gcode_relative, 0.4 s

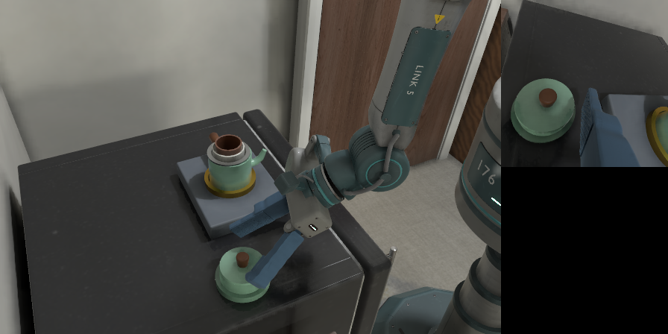R 656 -10 71, 77 -21 -60, -19 -98 10, 90. Base. Camera 792 487 635, -23 -74 -64, -96 29 0

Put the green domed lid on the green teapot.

G91 G1 X0.4 Y3.9 Z-25.5
